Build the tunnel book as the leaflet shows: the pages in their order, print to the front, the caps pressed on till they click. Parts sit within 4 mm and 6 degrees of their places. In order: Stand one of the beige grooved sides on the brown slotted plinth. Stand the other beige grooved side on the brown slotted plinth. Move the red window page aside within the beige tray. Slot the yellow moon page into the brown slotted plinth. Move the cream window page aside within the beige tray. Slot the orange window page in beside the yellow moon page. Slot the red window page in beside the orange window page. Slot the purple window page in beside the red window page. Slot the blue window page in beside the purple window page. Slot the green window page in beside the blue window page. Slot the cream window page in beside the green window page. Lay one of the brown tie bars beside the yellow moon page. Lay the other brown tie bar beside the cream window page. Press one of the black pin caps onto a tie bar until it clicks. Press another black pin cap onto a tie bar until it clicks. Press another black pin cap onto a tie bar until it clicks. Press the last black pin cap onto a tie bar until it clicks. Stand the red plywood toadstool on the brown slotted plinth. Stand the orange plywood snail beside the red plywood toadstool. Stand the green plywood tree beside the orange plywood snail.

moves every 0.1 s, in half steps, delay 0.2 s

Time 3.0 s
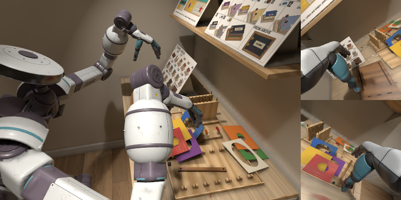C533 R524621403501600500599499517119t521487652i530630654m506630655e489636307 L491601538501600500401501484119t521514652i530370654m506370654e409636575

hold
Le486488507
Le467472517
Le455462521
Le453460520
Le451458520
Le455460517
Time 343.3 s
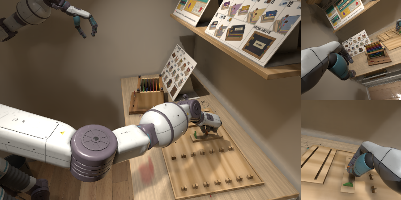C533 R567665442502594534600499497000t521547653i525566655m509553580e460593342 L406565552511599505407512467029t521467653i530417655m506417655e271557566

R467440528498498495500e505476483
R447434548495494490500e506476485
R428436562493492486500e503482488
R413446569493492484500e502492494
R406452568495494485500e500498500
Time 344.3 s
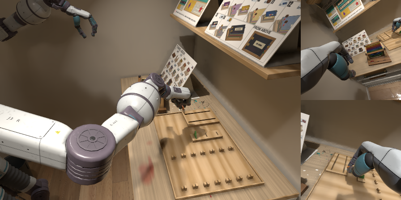C533 R532641466520593532598479502000t521547653i525566655m509555579e460592338 L406566552511599505406512467029t521467653i530417655m506417655e271557565

R387538541510506495500e479554520
R385536545511504494500e478554528
R387532548509504493500e478554534
R389526553509502493500e478552545
R391520558509500493500e478548551
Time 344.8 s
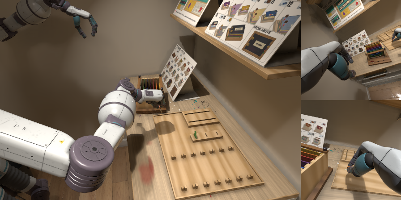C533 R502649478527588540596472495000t521547653i525566655m509555579e454606343 L406565552511599505407512467029t521467653i530417655m506417655e271557565

R393512565508498490500e478544560
R396506568508496490500e477540568
R402506575506496490500e474538578
R413504584506500491500e470534591
R435510599502506494500e466528613
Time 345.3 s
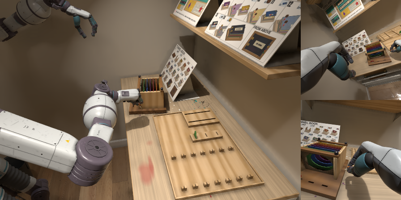C533 R473652495534581547593465494000t521547653i525566655m509555579e448617360 L406565552511599505407512467029t521467653i530417655m506417655e271557566

R462516612500510496500e461520631
R487514613499514497500e459510632
R501516601497516501500e457502621
R504522566497510501500e467502579
R503526529500504500500e479504537
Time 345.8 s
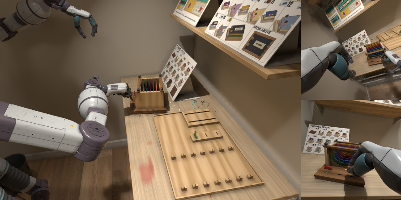C533 R461656523541580545591461486000t521547653i525566655m509555579e437622393 L406566552511599505407512467029t521467653i530417655m506417655e271557566

R503520503500502500500
R503506497
hold
hold
Rt503510497
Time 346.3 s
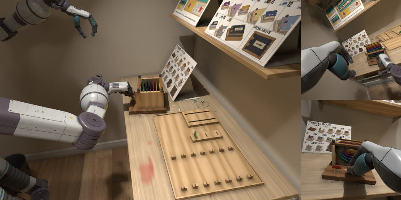C533 R462660529542580542591462482000t521547653i525566655m509555579e434623398 L406565552511599505407512467029t521467653i530417655m506417655e271557565

hold
hold
hold
hold
R499502497503496499500
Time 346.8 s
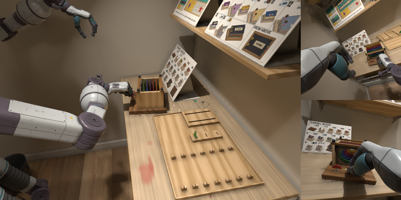C533 R462660529542580542591462483000t521547653i525566655m509555579e435623398 L406565552511599505407512467029t521467653i530417655m506417655e271557565

R498504495507488498500
R498506493507486498500
R500504496
R499506497
R496506499
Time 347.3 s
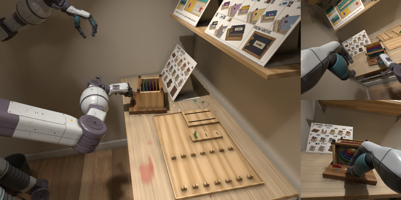C533 R462661529540578548591461488000t522547653i525566655m509555579e436623393 L406565552511599505407512467029t521467653i530417655m506417655e270557565

R498504499499500504500
R506500500497500512500
R510498502495502517500
R510498502495502519500e507490505
R509500504495500519500e509488504
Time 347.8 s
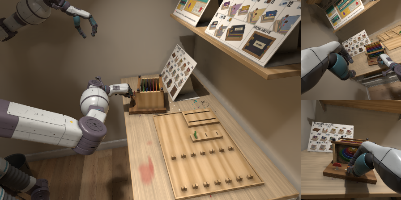C533 R462661528535581547593466488000t522547653i525566655m509555579e436623393 L405565552511599505407512467029t521467653i530417655m506417655e270557565

R512498503495500517500e507490503
R509498504496502516500e502492505
R507498503497502514500
R506500502495500513500
R506500502494500510500
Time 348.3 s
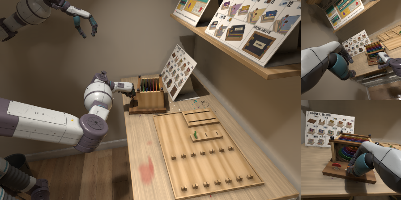C533 R464661529522587543597481488000t522547653i525566655m509555579e438621394 L406565552511599505407512467029t521467653i530417655m506417655e270557565

R506500502495500507500
R502502501499500504500
R500502500
R500500500
R500500500501500498500
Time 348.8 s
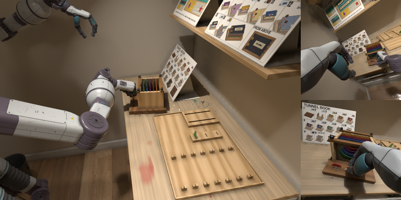C533 R465661529516590540599488488000t522547653i525566655m509555579e438620395 L406565552511599505407512467029t521467653i530417655m506417655e271557565

hold
hold
hold
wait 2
R500494500501500498500
R498486499501500496500
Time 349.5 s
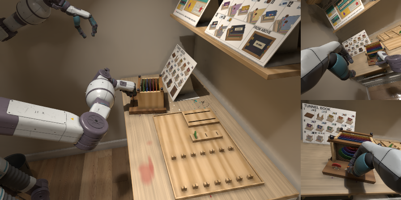C533 R465661529517590541598487488000t522547653i525566655m509555579e438620395 L406565552511599505407512467029t521467653i530417655m506417655e271557565

R494486500504500491500
R492492499504500484500
R491498496505498483500
R491496496505498483500
R493498497505498481500
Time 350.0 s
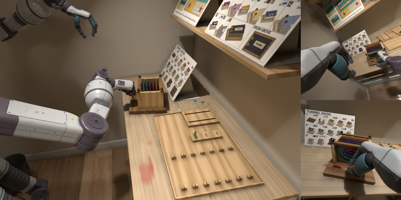C533 R464659529524587543597479488000t522547653i525566655m509555579e438621394 L406565552511599505407512467029t521467653i530417655m506417655e270557565

R492498499505500481500e499502497
R492496499505500483500e501500498
R492494499504498484500e501500498
R494500500504498491500
hold
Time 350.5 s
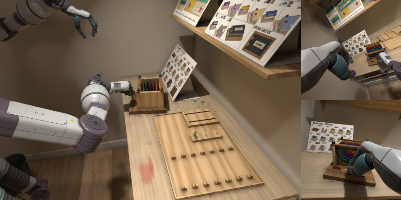C533 R462657529538580547592463488000t522547653i525566655m509555579e437622393 L406565552511599505407512467029t521467653i530417655m506417655e271557565

hold
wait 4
R500502500
R500508500
R500512500500498500500
R500512500
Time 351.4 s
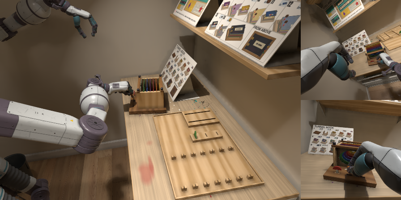C533 R462658529539578549591461488000t522547653i525566655m509555579e437622392 L406565552511599505407512467029t521467653i530417655m506417655e271557565

R501510498501498498500
R498510499
R498510499500498500500
R498506499
R499506497
